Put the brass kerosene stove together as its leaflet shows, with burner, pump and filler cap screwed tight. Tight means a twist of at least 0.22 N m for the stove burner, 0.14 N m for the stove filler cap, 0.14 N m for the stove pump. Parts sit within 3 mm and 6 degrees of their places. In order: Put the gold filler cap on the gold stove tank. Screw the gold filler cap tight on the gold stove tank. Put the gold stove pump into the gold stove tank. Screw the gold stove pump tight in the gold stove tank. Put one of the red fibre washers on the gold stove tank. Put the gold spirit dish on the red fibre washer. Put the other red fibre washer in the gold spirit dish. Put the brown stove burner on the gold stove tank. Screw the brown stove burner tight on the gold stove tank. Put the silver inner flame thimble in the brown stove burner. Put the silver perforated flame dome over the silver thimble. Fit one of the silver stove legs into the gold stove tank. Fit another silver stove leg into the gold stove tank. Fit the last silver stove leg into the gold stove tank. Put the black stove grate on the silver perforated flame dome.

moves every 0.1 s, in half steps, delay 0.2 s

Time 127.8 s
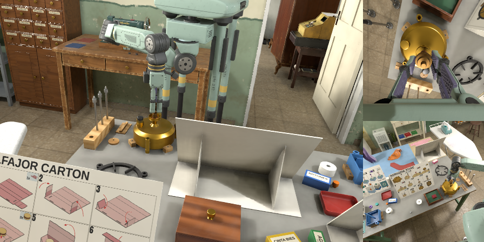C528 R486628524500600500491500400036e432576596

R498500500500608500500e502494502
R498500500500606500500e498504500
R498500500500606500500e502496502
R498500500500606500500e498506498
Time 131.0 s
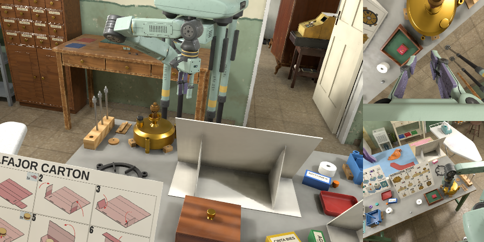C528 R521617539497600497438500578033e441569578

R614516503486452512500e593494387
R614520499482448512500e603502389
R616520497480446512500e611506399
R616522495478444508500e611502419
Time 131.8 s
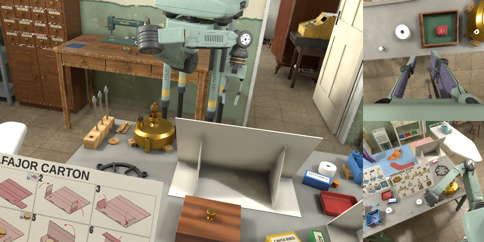C528 R571627539496593465401500512033e484570539

R590558461472434496500
R584564457472434492500
R578564453472436490500
R572562454474438488500
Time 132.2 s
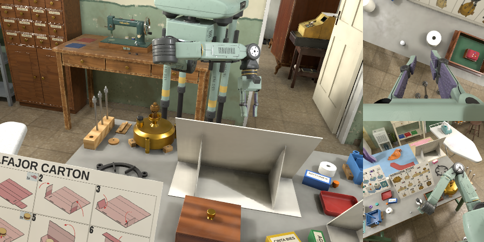C528 R587637532514586452404500472033e494578532

R566558460478442486500
R554550466482452486500
R536534474488466490500
R520520484492478494500
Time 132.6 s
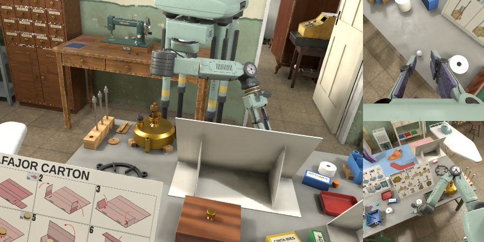C528 R601649524540577450422500438033e491589530

R508508492
hold
hold
hold
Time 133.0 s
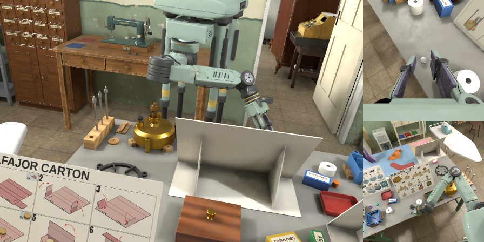C528 R604652523547574451428499430033e489593530

hold
R506510492
R512522486
R514536486
R510542492
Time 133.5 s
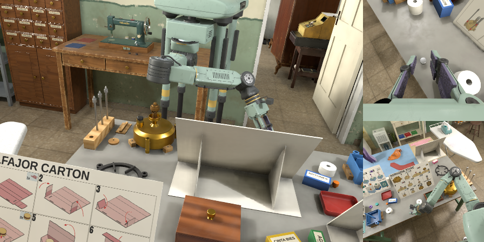C528 R605654521547574451428500430033e490594529

R504534496500500498500
R500522498
R500512500
R500504500
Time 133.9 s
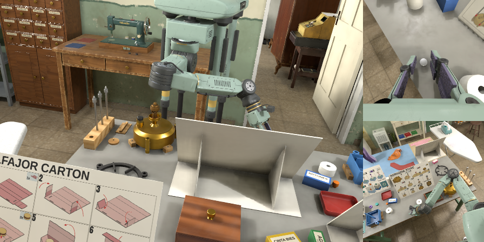C528 R607661520547574451428500430033e491599528

hold
R500504500502500500476
hold
hold
hold
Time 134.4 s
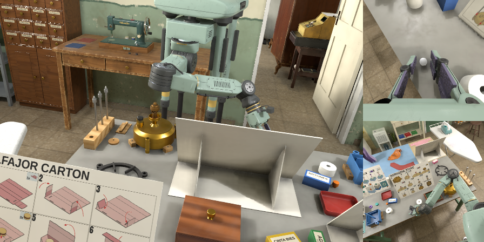C528 R607661520547574451428500430032e491600528

hold
hold
hold
hold
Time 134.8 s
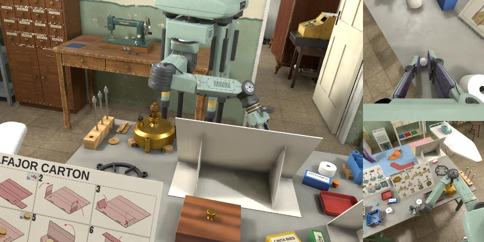C528 R606661520547574451428500430018e491600528

hold
hold
R500488502
R496472502500502500500e498472504
R468456500500514500500e484464510
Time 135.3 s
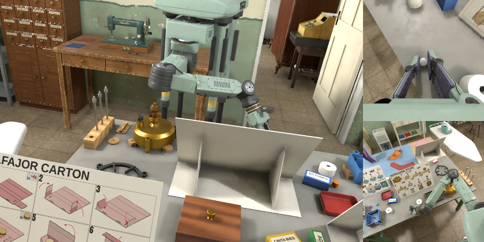C528 R606661520547574451428500430018e491599528

R436448500500528500500e470462516
R414446503500540500500
R404444503500546502500
R400442503500548502500
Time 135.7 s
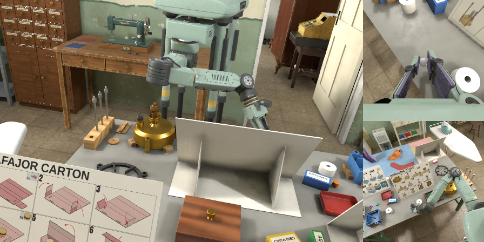C528 R598652520541574446420501440018e485592531

R400444503500548502500
R398446503500548502500
R398446503500550502500
R396444503500552500500e466452536
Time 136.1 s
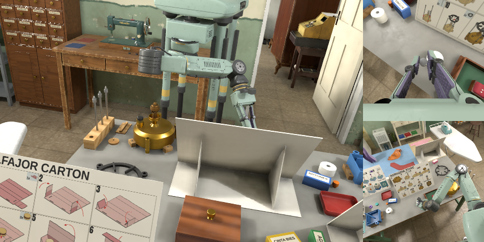C528 R578640521521574436405501469018e477584536

R398446505500552502500e468456534
R396446505500554502500
R394446503500556502500
R394448503500556502500
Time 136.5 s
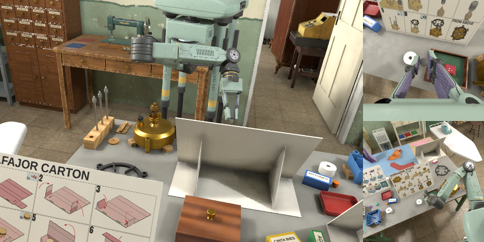C528 R557629521498574433400501504018e469576543

R394448505500554502500
R394448507500554502500
R392452507500554502500e460450568
R390460507500554502500e461450576
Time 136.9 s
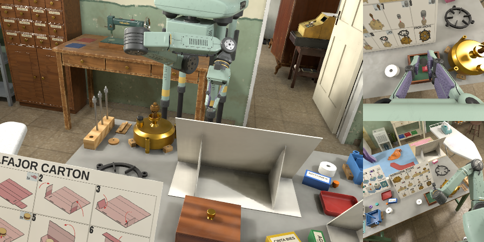C528 R535618522473574438409501541018e461571552

R388470507500554500500
R386482507500552500500
R386494505500548502500
R392504507500542502500
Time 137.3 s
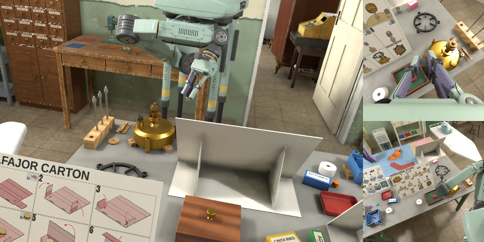C528 R513611523453574452430501571018e451565567

R400508507500538502500e464502556
R424508507500530500500e474498546
R452504502500518500500
R478502500500510502500
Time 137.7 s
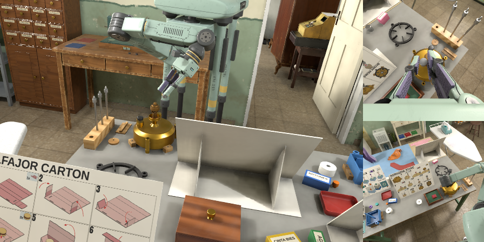C528 R491612524440574468453500588018e444565578

R492502500500504502500
hold
R500500500
R500502500
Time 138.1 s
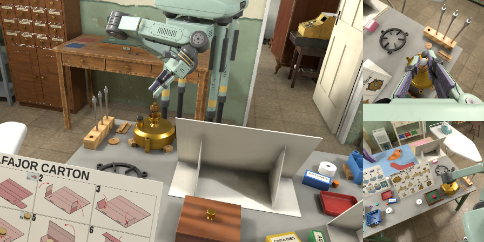C528 R487612524438573472459500591018e443565579

R500510500
R500520500
R500524500
R500522500
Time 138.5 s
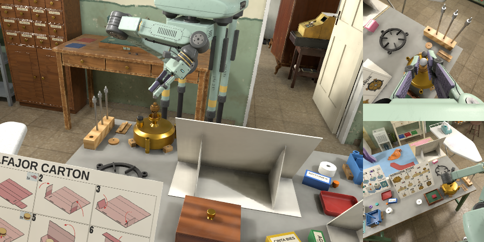C528 R487613524438573472459500591018e443566579

R500518500
R500514500
R500514500
R500514500
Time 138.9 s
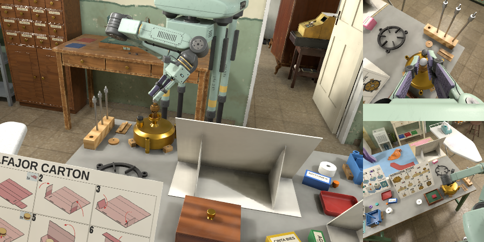C528 R487618524438573472459500591018e443567578

hold
hold
hold
R500500500500500500511
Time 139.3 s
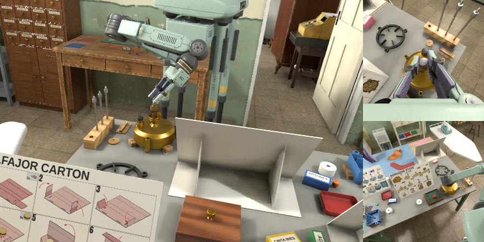C528 R487620524438573472459500591018e442567578

hold
hold
hold
R500492500
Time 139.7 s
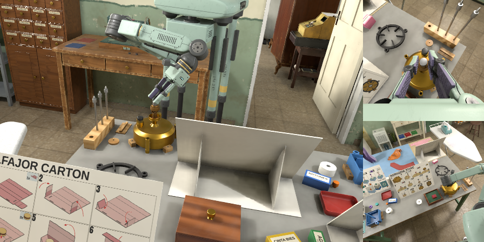C528 R487620524438573472459500591029e442568578

R500478500
R490470484500492500523
R474472458498478502500
R458480430498464502500
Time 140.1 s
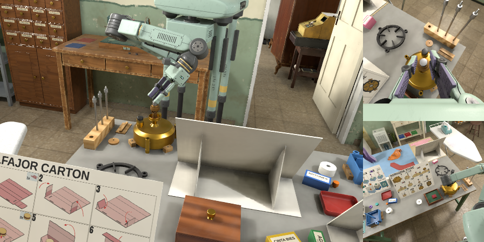C528 R487617524438573472458500591029e442567579

R447488414498454504500
R443494402496450504500
R447498402494450504500
R453504396494450504500
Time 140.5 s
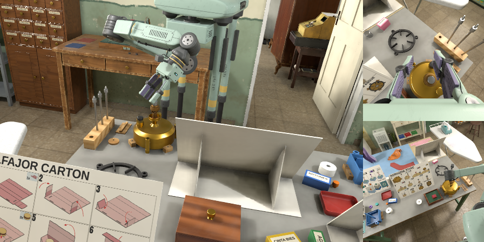C528 R478613510446572457437500577052e435573588

R459512396494452504500
R469522392494454502500
R477530394494456502500
R487536392494458502500
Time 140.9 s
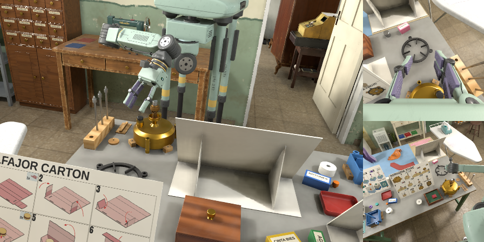C528 R469615489462570439415500553052e430584591

R491540394494462502500
R497542396494464500500
R497542398496464500500
R501542398496466500500
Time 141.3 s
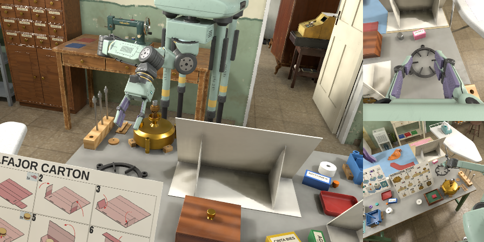C528 R467623464482568429403500524052e430595584

R507546398494470500500
R517548398496476500500
R525548402496482500500
R535548404496488500500
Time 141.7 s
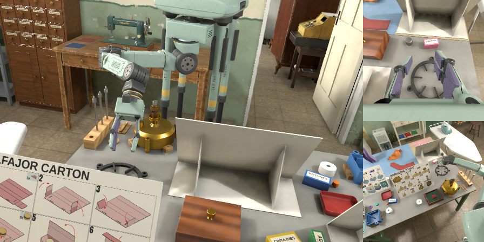C528 R467631446496566425400500505052e434603572

R541552408498494500500
R545548414
R547546418
R540538432
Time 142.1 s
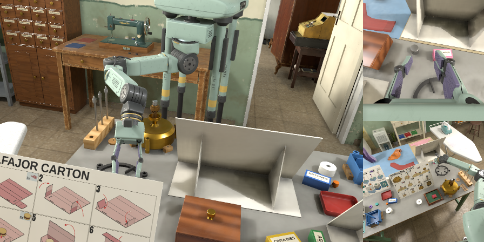C528 R474641427502566425400500498052e445609556

R528528452
R518516472
hold
hold
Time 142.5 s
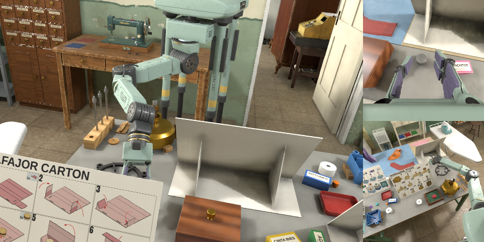C528 R481648414502566425400500498052e454611547

hold
hold
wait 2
R502500498
hold
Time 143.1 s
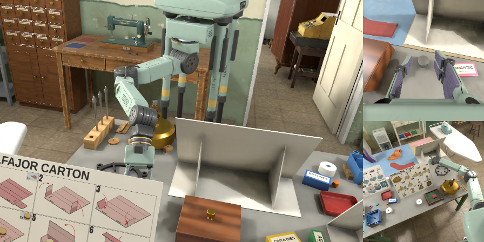C528 R482648414502566424400500498052e455612547

hold
hold
R500508494
R500518486
R502532480
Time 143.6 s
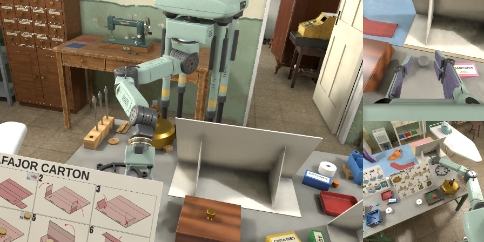C528 R482648413502565424400500498052e455612546

R500540480
R500540488
R500536496
R500526500
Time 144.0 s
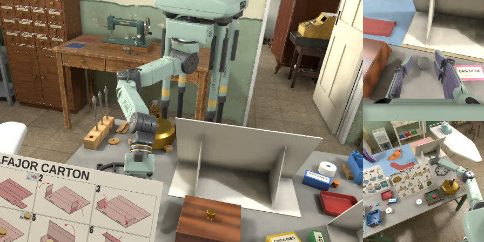C528 R482655410502566425400500498052e459615544

R500516500
R500506500
hold
hold
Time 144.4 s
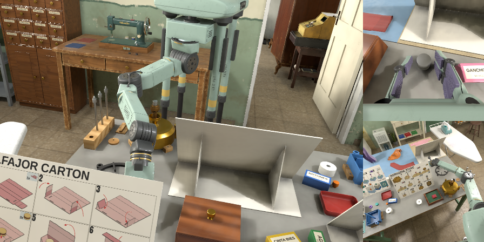C528 R482660409502566424400500498052e459617544

R500500500500500500472
hold
hold
hold
hold
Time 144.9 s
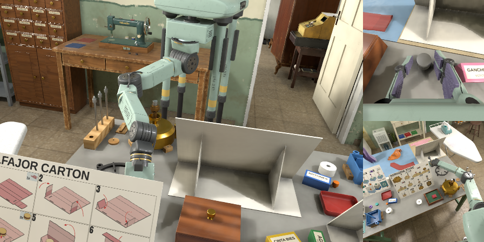C528 R482660410502565424400500498043e459617544

hold
hold
hold
hold
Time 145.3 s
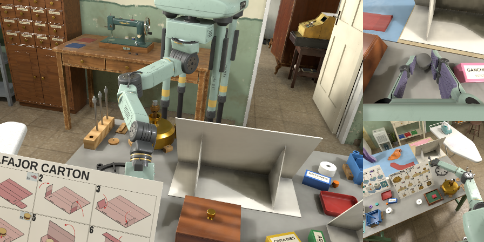C528 R482660410502565424400500498035e459617544

hold
R500484500
R500470506500498500500
R500454532500494500500
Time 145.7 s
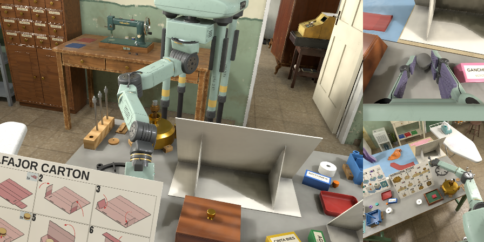C528 R482659410502566424400500498035e459617544

R500450562500490500500
R501444584500486500500
R503444594500482498500
R505444598502482498500
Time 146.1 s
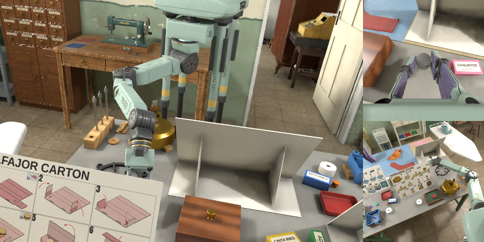C528 R482649420506565424400500492035e449613552

R505444596502482500500
R505446596502480500500
R503446598502480500500
R503446598502480500500
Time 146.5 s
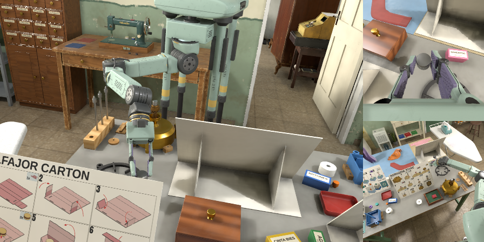C528 R483637440515565426402500479035e437609568

R505444598502480498500
R505446598502480498500
R505446600500480500500
R505446602500480500500
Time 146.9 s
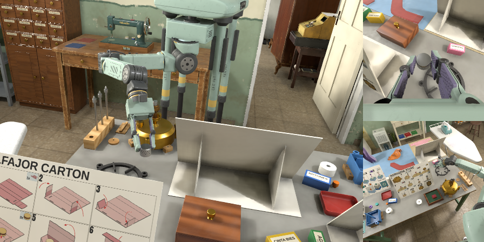C528 R483626460525565428406500467035e429606584

R505446598502480500500
R503448600502478498500
R503452602502478498500
R503460606502480500500
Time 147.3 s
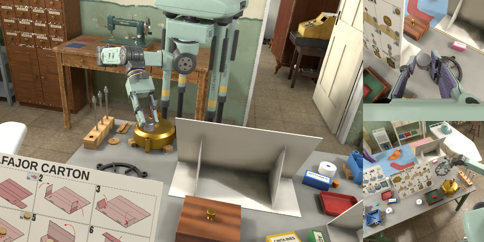C528 R483615481534565432411500454035e425605599

R505470608502480500500
R505484610500480500500
R503494612500482498500
R503502606502482498500
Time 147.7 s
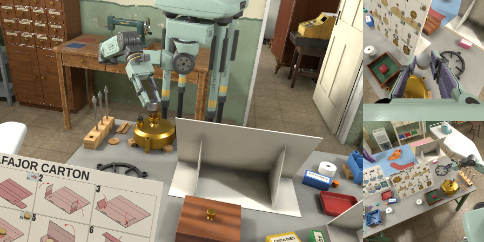C528 R484609503543565438418499443035e423608615

R505506594502484500500
R502508572502488500500
R502506550502492500500
R502504524
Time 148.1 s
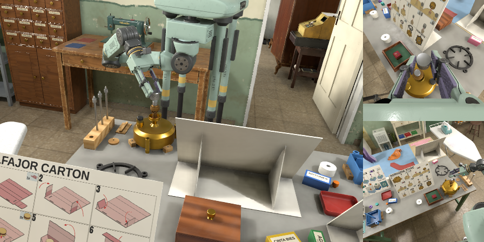C528 R484610522549565442424499436035e425616629

R500502508
hold
hold
hold
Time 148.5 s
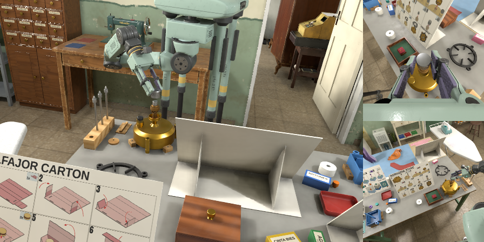C528 R484610525550566444425500434035e425618631

R500512500
R500524500
R502532500
R502534500
R500528500
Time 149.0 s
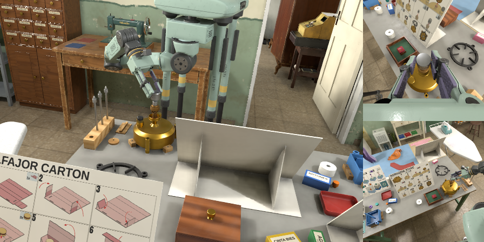C528 R484614525550566443425500434035e426621632

R500522500
R500518500
R500514500
R500510500
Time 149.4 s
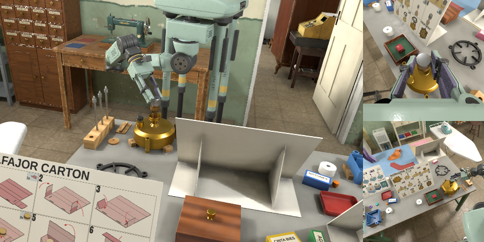C528 R485619525550566443425500434035e427624633

hold
hold
R500500500500500500511
hold
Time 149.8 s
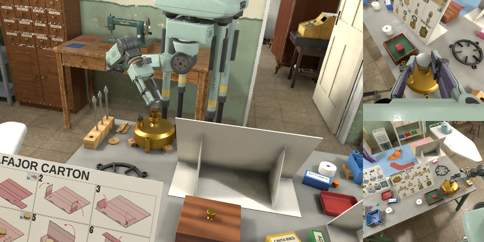C528 R485620525550566443425500434035e427625634

hold
hold
R500498500
R500486500
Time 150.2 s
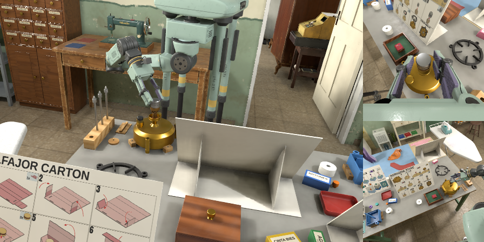C528 R485620525550566443425500434046e427625634

R498472502
R492460512500506500500
R482458526502512500488
R464468550504524502500
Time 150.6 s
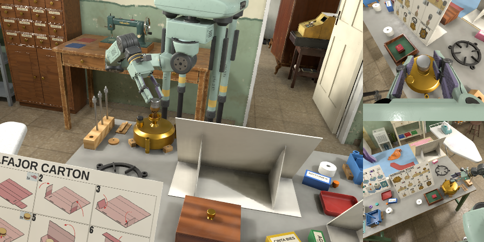C528 R484615526549566443424500435046e426622634

R444480568504536502500
R424488571504546504500
R412492561506548504500
R404496547508548502500
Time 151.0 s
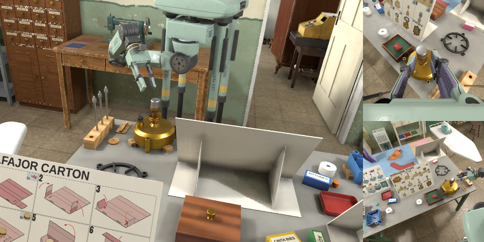C528 R473610538533568434411500455034e431618651

R398500539508548500500
R394502533508548502500
R394506533508546502500
R404514529506544502500
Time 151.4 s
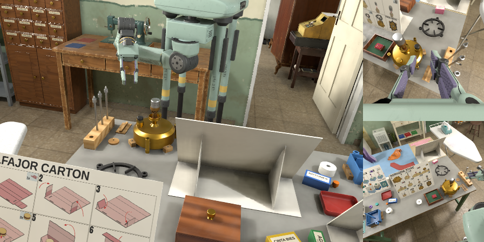C528 R453610547510571431401501487034e439615665

R420524525506536500500
R446530514504524500500
R474530506502512500500
R492520502
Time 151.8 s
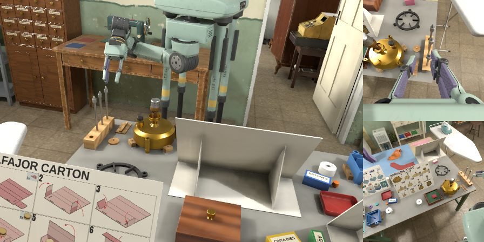C528 R436614551493574433401501512034e443613671

hold
hold
hold
R500506490
R498512480
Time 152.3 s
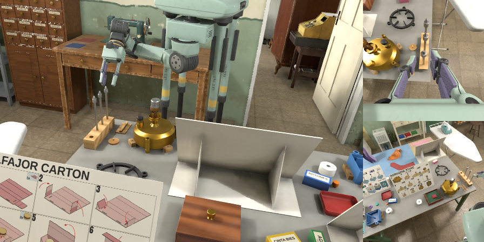C528 R435616552491574434401501514034e444614672

R496520472
R494520470
R496516474
R498510484
